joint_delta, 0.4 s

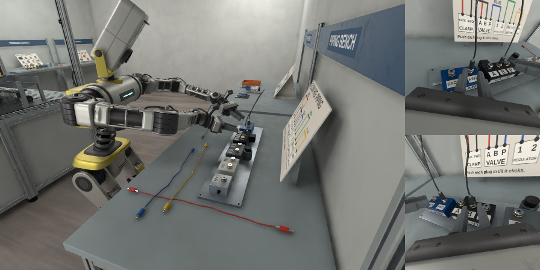R joints 83 -3 -105 83 11 -66 98, 563 148 95, 89 29 -35, 31 -95 0, 21. L joints 57 69 -70 88 139 -21 -65, 588 312 95, 75 -56 -35, -60 -80 -1, 21. Torso joints 382. Base. Camera 594 -809 497, -18 89 -42, 98 19 -2

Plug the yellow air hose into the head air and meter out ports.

R583643487687655521373500 L615522415576237419723500 T503 B500500500
